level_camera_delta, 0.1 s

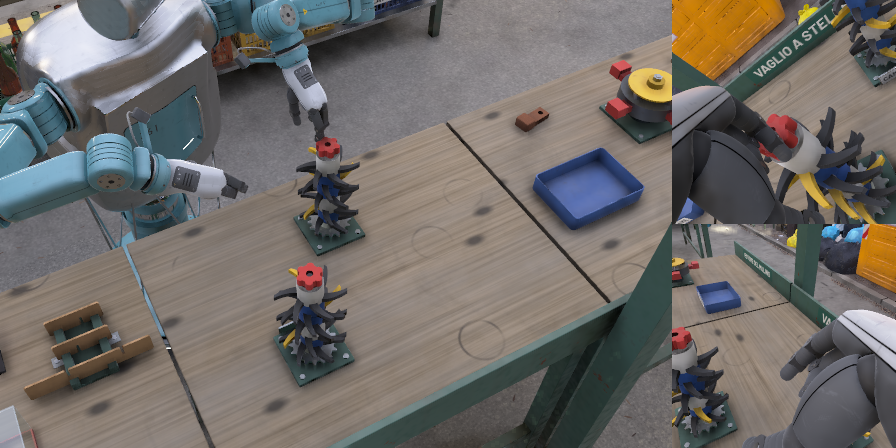R -199 939 858, 22 78 59, 94 0 -35, 39, tips 15 10 124, 15 83 125, 6 44 74. L -57 1012 1070, 0 100 0, -66 0 75, 34, tips 15 -11 124, 16 -76 125, 7 -44 74. Base. Camera 1274, 0 77 63, 100 0 0

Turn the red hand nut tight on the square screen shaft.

R500500500500500500499t500500500i500499500m500500500 L515501503500497500502t500501500i498497500m500500500 B500500500
